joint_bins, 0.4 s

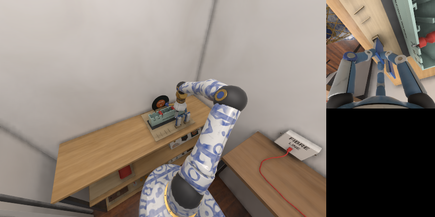R joints 68 40 54 98 -37 61 55, 474 -234 928, 0 0 -100, 56 -83 1, 16, tips 0 -20 145, 4 3 145, -19 12 145. Torso joints 503. Base. Camera 15 115 1533, 66 -32 -68, -43 -90 0

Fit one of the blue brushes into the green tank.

123 115 134 101 146 161 119 52 128 126 130 127 127 127 127 128 129 128 128 128 128
